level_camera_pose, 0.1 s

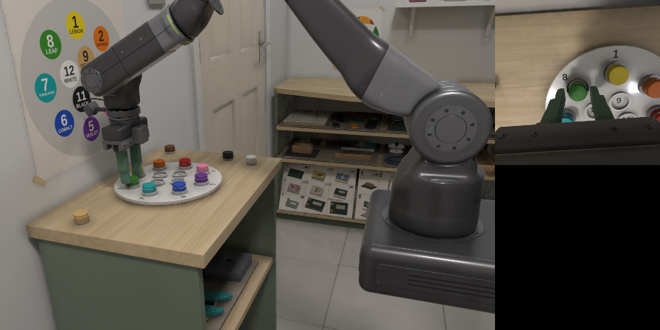R -269 342 899, 0 100 0, 30 0 96, 37. Base. Camera 383, -1 34 94, 100 3 0
R433585475500600500530500596037 B500500500

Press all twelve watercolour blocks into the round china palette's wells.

R432580471499600500530500596037
